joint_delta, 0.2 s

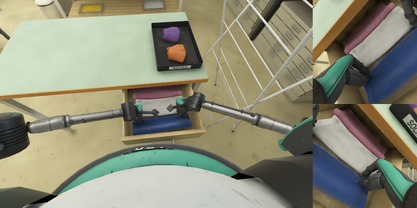R joints 23 46 -65 100 21 -55 54, 355 -170 694, -27 -3 -96, 96 12 -27, 0, tips 16 38 125, 22 52 126, 8 51 126, -13 47 122, -28 48 110. L joints 45 33 -94 96 21 -62 78, 340 58 693, -27 4 -96, -96 10 27, 0, tips 16 -37 125, 22 -52 126, 5 -51 126, -12 -47 122, -27 -49 109. Torso joints 328. Base. Head -6 60. Camera 86 -7 1365, 45 -5 -89, -10 -100 0

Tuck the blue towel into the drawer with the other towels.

Rt504534482i497482491m496490494r500502500l499503500 Lt504465482i496520490m499509495r500498500l500498501 B500500500 E500500
